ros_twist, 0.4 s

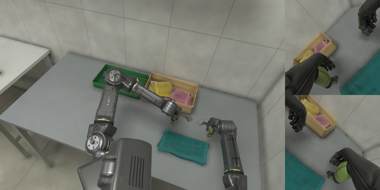R 601 109 72, -4 -2 -100, 70 72 -5, 27, tips 15 26 124, 21 68 125, 4 68 125, -13 67 122, -28 70 109. L 481 267 70, -5 -3 -100, -88 -48 6, 26, tips 15 -26 124, 21 -67 125, 4 -67 125, -13 -68 121, -28 -70 109. Base. Camera -8 -174 972, 35 57 -74, 87 -49 3

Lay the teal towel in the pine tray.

right_twist: {linear: {x: -0.035, y: -0.014, z: 0.000}, angular: {x: 0.03, y: 0.00, z: -0.20}}
right_gripper: {position: 0.061}
right_thumb: {thumb_x: 0.000, thumb_y: -0.047, thumb_z: 0.000}
right_index: {index_x: 0.000, index_y: 0.046, index_z: 0.000}
right_middle: {middle_x: 0.000, middle_y: 0.039, middle_z: -0.001}
right_ring: {ring_x: 0.000, ring_y: 0.046, ring_z: 0.000}
right_little: {little_x: 0.000, little_y: 0.045, little_z: 0.000}
left_twist: {linear: {x: 0.009, y: -0.001, z: 0.002}, angular: {x: -0.03, y: -0.02, z: -0.28}}
left_gripper: {position: 0.061}
left_thumb: {thumb_x: 0.000, thumb_y: 0.047, thumb_z: 0.000}
left_index: {index_x: 0.000, index_y: -0.046, index_z: 0.001}
left_middle: {middle_x: 0.000, middle_y: -0.040, middle_z: 0.000}
left_ring: {ring_x: 0.000, ring_y: -0.040, ring_z: 0.003}
left_little: {little_x: 0.000, little_y: -0.044, little_z: 0.001}
cmd_vel: {linear: {x: 0.000, y: 0.000}, angular: {z: 0.000}}
